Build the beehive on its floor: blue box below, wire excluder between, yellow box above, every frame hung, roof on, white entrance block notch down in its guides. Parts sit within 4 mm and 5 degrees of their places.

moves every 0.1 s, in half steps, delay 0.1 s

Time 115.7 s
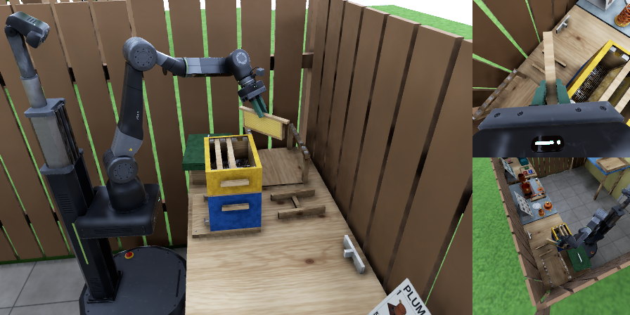C531 R523638556540583462430500429019e414573550

R463480448500536500500
R463482448500536500500
R464484450500536500500
R464486450498536501500
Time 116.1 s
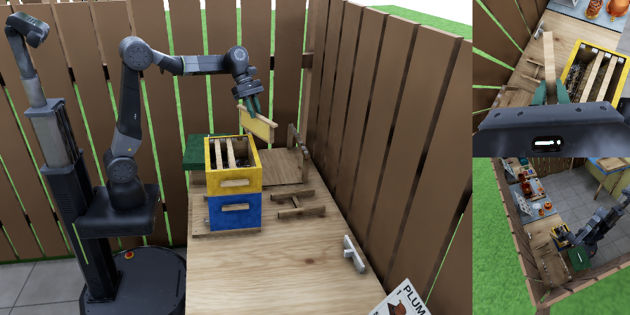C531 R515633544528584453413501450019e411572547

R464490450498536501500
R464494450500536500500
R464506452500534500500
R468518456500532500500
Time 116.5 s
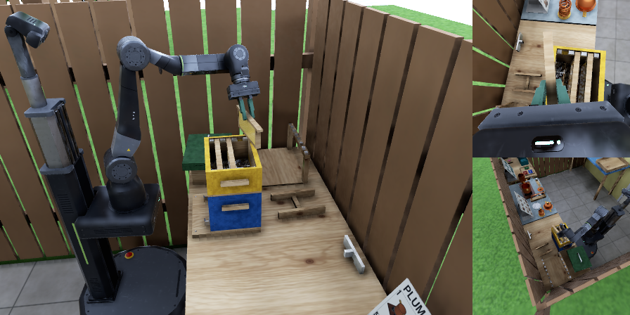C531 R507631533514584447403501476019e410571544

R476532471501522502500
R488540485501512502500
R493530494
hold
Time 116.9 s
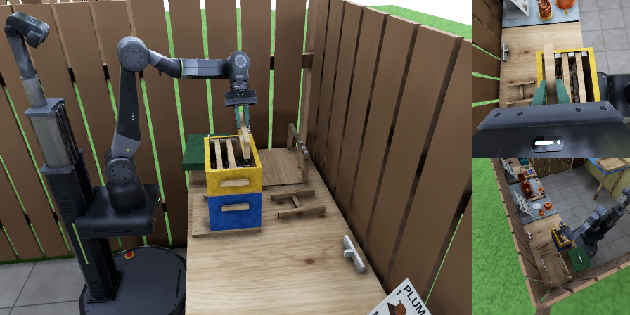C531 R503638528505584446400500490019e412572544

hold
R500500500
hold
hold
R500526500
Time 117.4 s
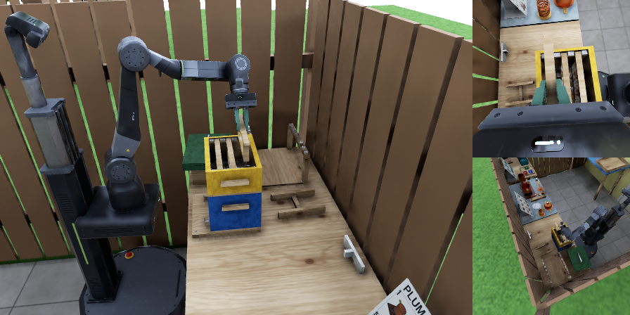C531 R503639527506584446401500490019e411572544

R500552500
R500574500
R498582501499502498500
R498576501
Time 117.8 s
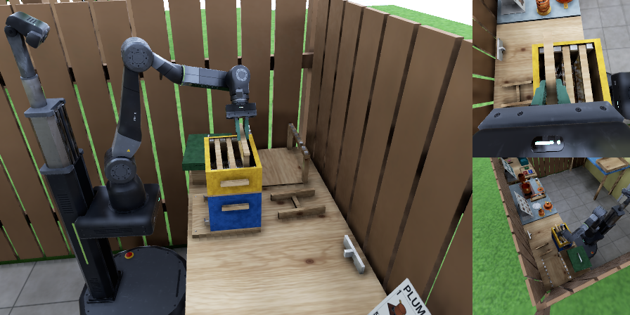C531 R503653527505583445400500491019e415573545

R500560500500500500500
R500546500
R498534501
R498518501
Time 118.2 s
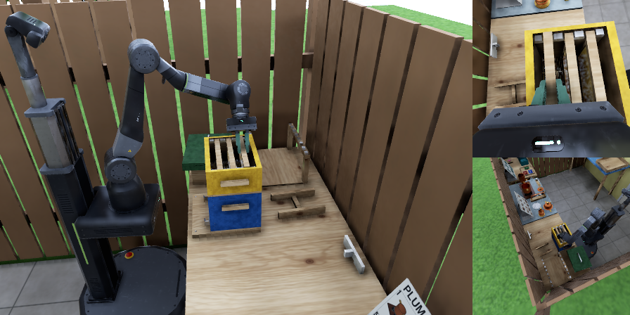C531 R503664528505583445400500491019e419574546

hold
hold
R500502500500500500511
hold
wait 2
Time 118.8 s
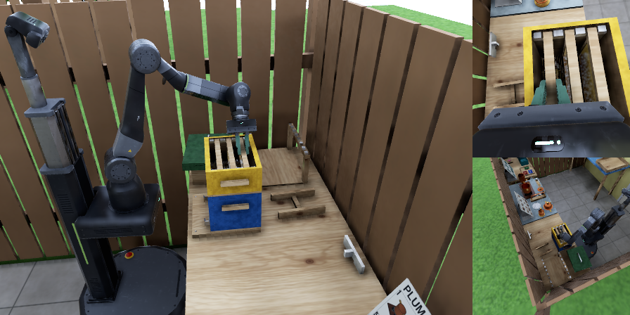C531 R503664528505583445400500491030e420575546

hold
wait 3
R497470499
R498440501
R494428507
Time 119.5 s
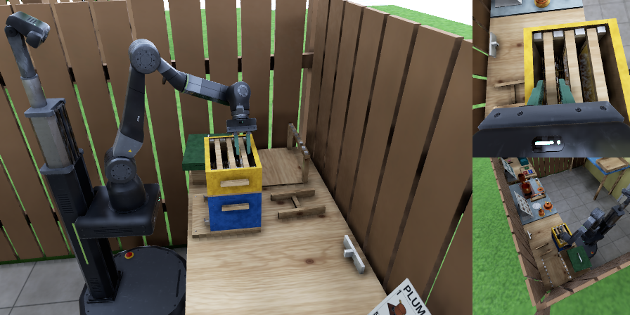C531 R503660528505583445400500491030e417573546

R489436517501500497500
R474460544505500492500
R458486574510500486500
R448508588513500482500
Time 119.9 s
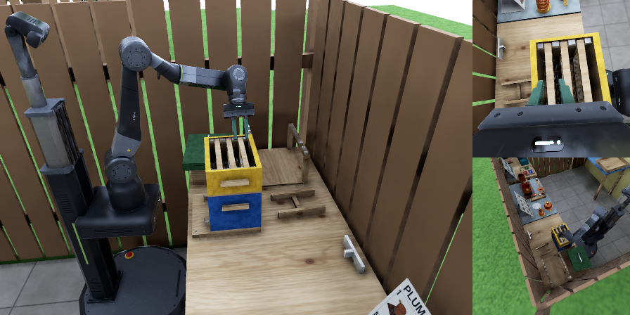C531 R499648535509585447401505491030e407571545

R448522593513498482510
R448530593513498482500
R446534594513500484500
R446536594515500484500
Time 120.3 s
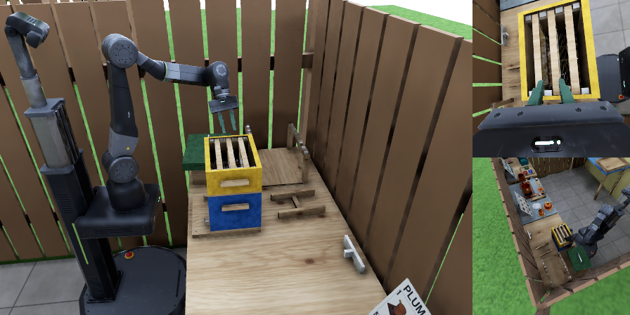C531 R487652555522587455402520491030e397569545

R448536593514500482500
R447534591514500482500
R448536593513498484500
R448536593513498484500
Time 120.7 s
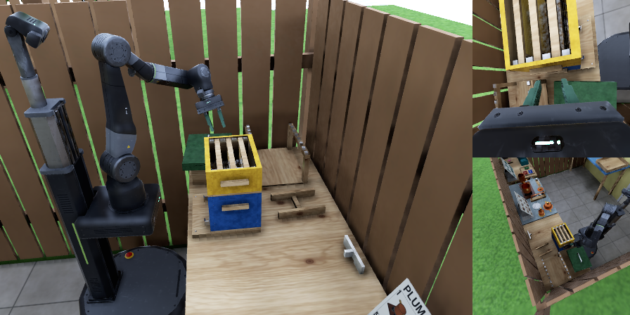C531 R475659575534587464406534493040e392568546

R448534593515500484500
R448536593515500484500
R450538592513498482500
R452546587513498484500
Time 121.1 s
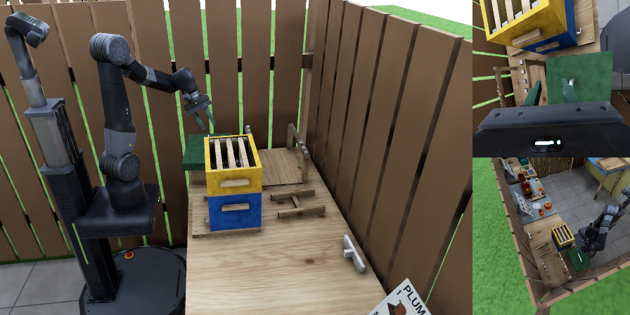C531 R464667596545585472411546496040e390569551

R455554579512500487500
R469554555507500491500
R484550530505500496500
R494532511504500499500
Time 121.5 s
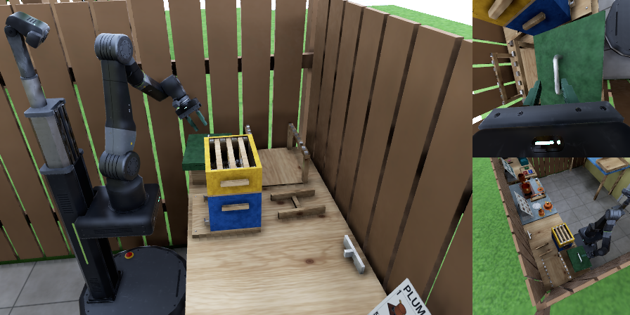C531 R455677610553582478416554499040e391571562

hold
hold
hold
R514524492
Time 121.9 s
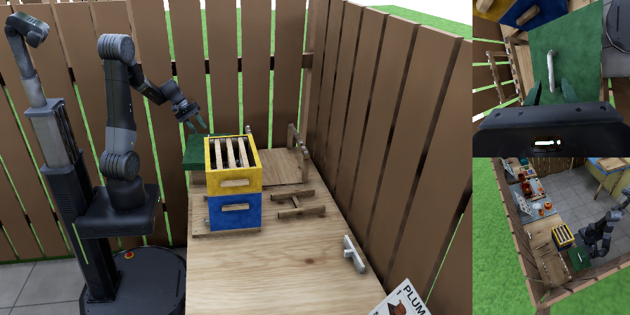C531 R455679611553582479416555500040e391572563

R529546487503498501500
R535554485
R531552486
R525546488
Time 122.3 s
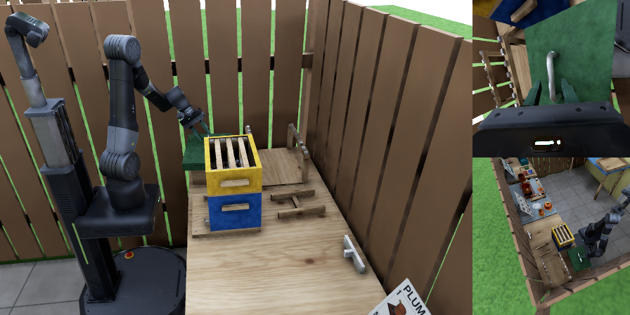C531 R462690608553582480416554500040e397574569

R522534490
R513518495
hold
hold
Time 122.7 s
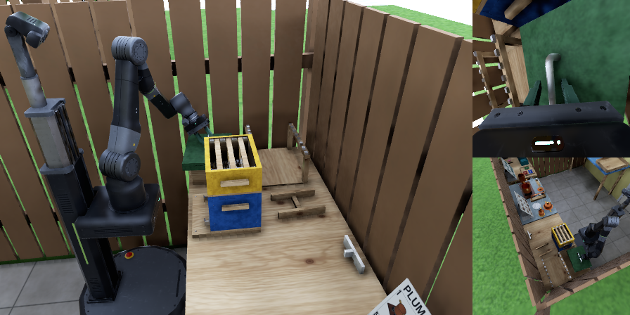C531 R465694607553582480416554500040e400576572

R499502498500500500460
R499502498
hold
hold
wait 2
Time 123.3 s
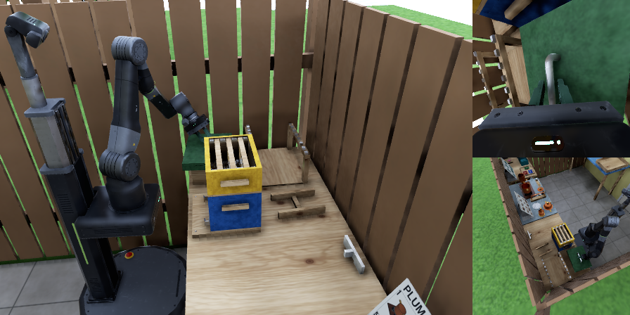C531 R464694607553582480416554500014e400576572

hold
hold
R500474500
R500442500
R500416500
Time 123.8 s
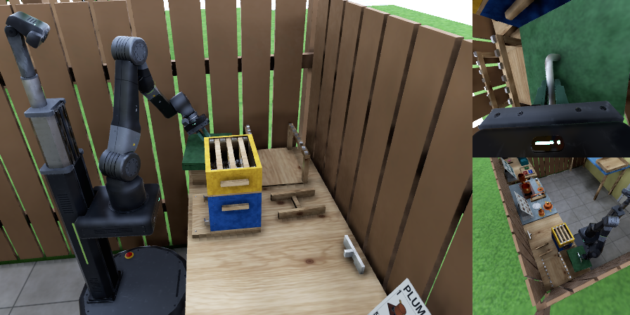C531 R465691607553582480416554500014e398574568

R497400499
R497392499
R499394498
R503396497
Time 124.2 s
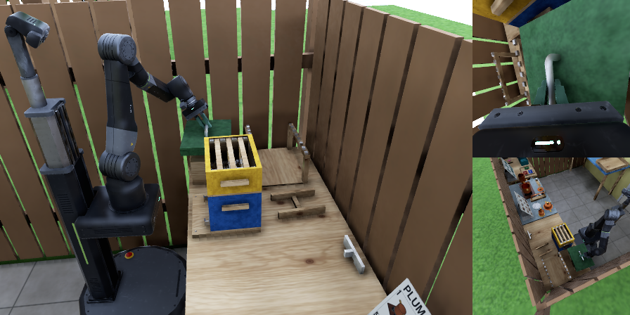C531 R464669607553583480416554500014e391569554

R505396492
R509400477
R514406463499498498500
R521422443
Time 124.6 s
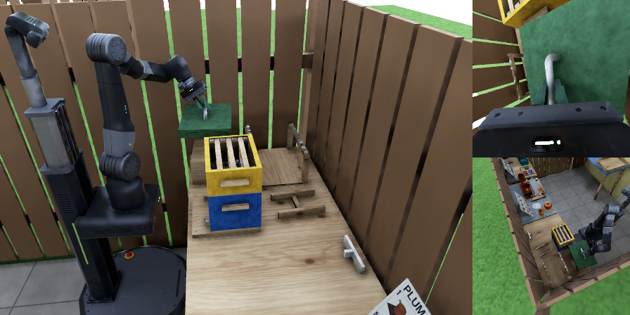C531 R466647604553583480416554499014e386567543

R525440426501498497500
R529460414501498497500
R533476406500498500500
R534490404500498500500
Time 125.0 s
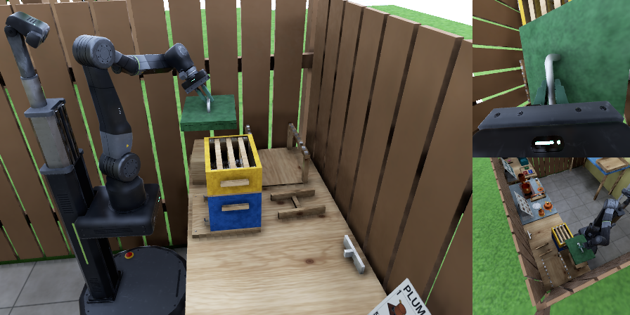C531 R472636587554582482416554497014e380567531

R533498402499498498500
R533500402499498498500
R533502402500498500500
R534502404500498500500
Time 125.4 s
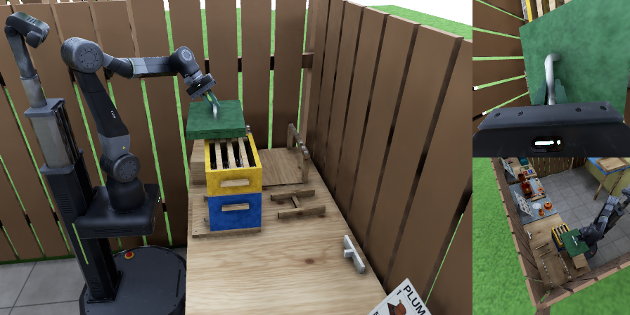C531 R480635565554583483416554495014e373567526

R534502404497498499500
R534502404497498499500
R532504404499498498500
R533510406
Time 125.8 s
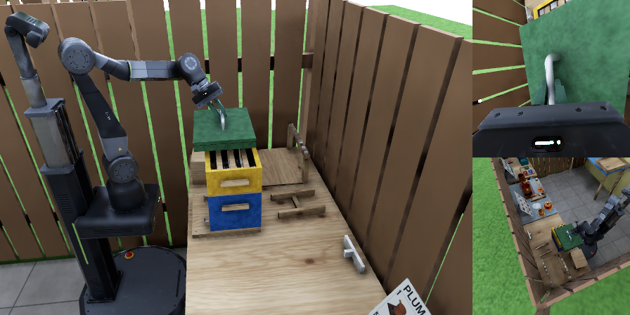C531 R487636544554583485416554493014e370568528

R530518411500500500500
R523528436
R512532463497500499500
R503520486
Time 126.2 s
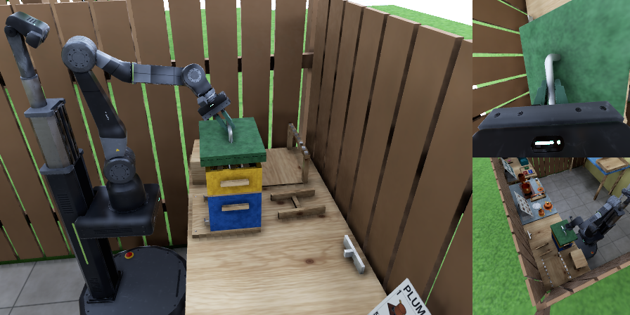C531 R493641528554583485416554492014e374567531

R501506497500500500500
hold
hold
R498500501
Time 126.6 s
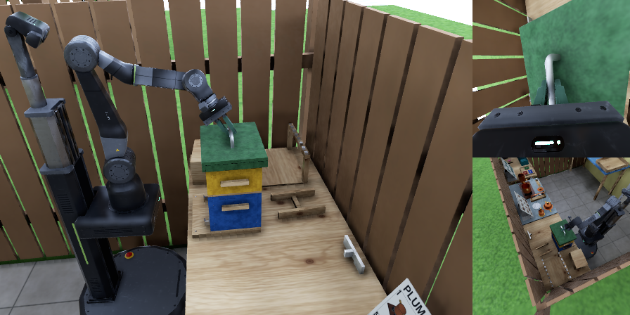C531 R494642527555582485416554492014e374567532

hold
R496502501
R494506502
R494516502
R496528501500502500500
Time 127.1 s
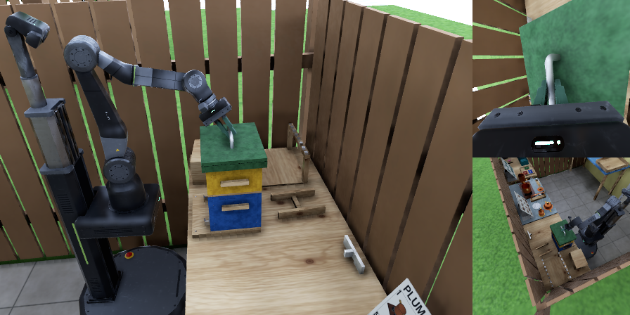C531 R493644527555582485416554492014e374567532

R498532501
R498532501
R497524499
hold
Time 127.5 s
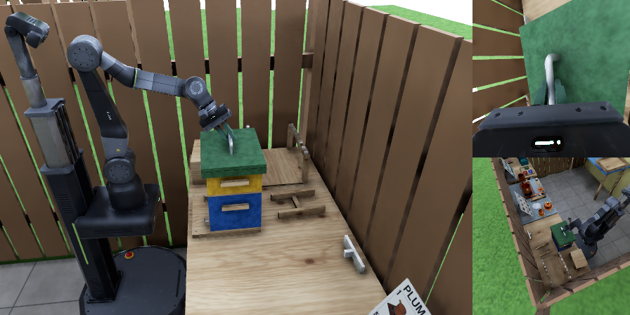C531 R493651527554582484416554493014e377567532

hold
R500498500
hold
hold
hold
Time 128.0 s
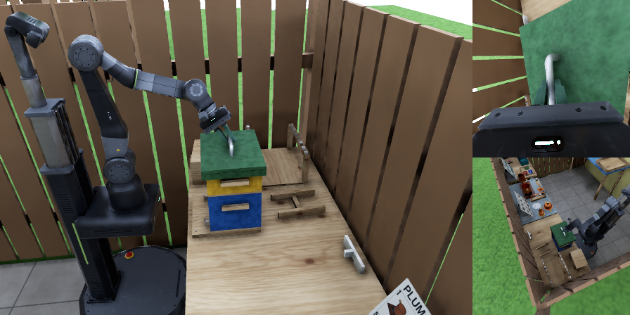C531 R493651527554582485416554493014e377567532

R500502500500500500512
hold
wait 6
R498504501
R499504503
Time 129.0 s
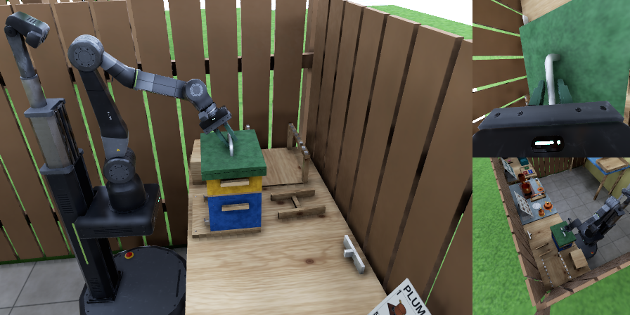C531 R493651527554582485416554493026e377567532

hold
hold
R488484502
R476466505
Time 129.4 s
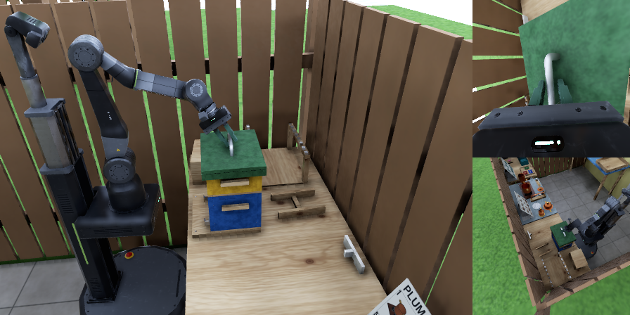C531 R493651528554583484416554493026e376567532

R472450506
R479446506500500500514
R487452505
R496462501
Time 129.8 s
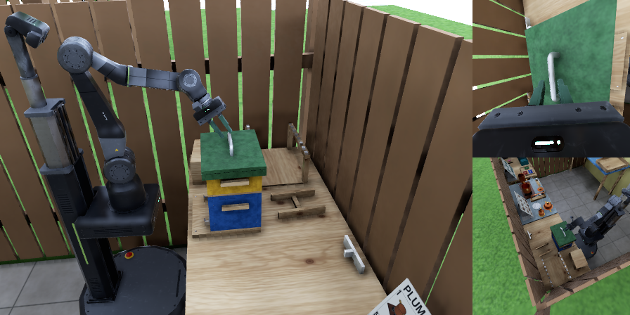C531 R487640529555582485416554493026e367568529

R500480500
R500494500
hold
hold
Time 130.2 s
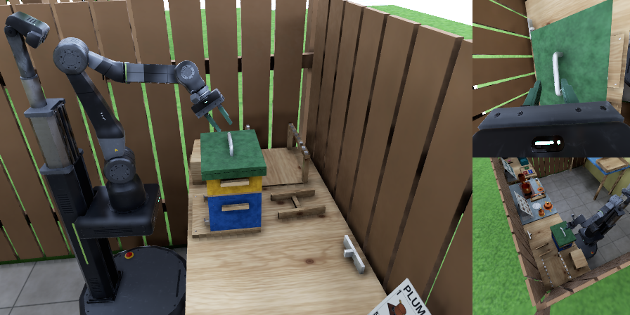C531 R487636529554582484416554493040e366568529

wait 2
B500498500
B500493500
B500486500
B499478500
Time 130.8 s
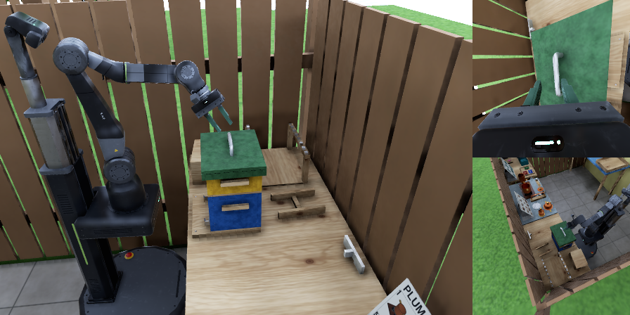C531 R487636527554582484416554493040e366568526

B499470500
B499463500
R501502497 B499457500
B499452501
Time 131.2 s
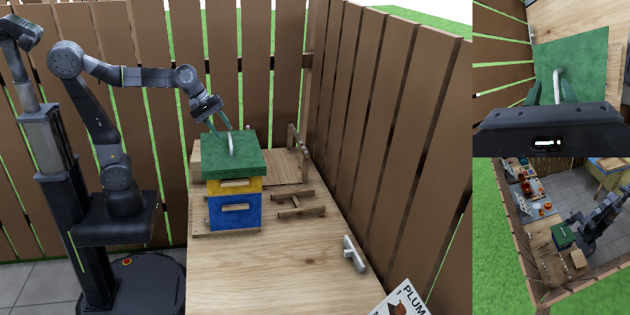C531 R488636513554582484416554493040e367568510

B498446501
B498441500
B498438500
B498435500
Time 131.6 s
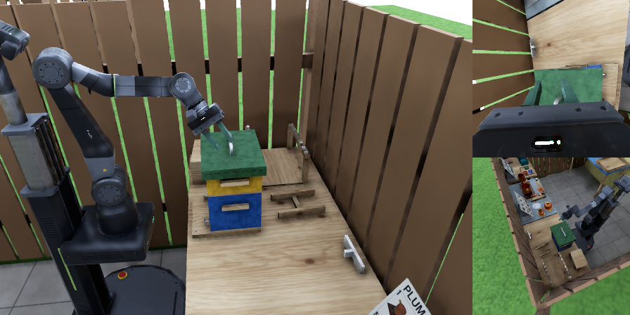C531 R488636489555582484416554493040e367568485

B498432500
B498430501
B498429501
B498429500
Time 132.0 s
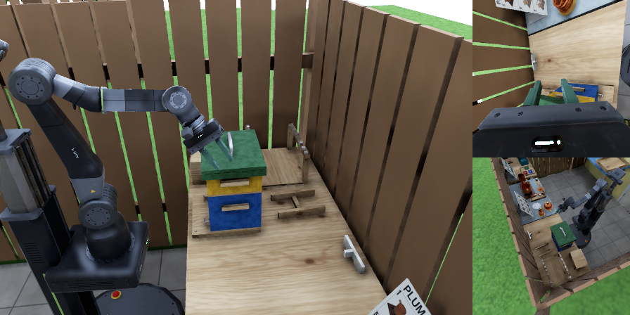C531 R488636459555582485416554492040e367568454

B498430500
B499432501
B499435501
B498438500
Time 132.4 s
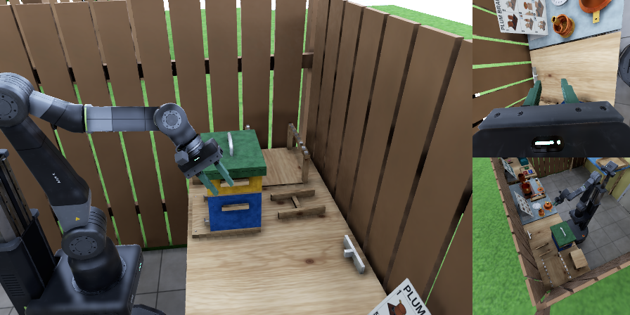C531 R489636428555582485416554492040e368568424

B498442500
B498447500
B499452500
B499458500
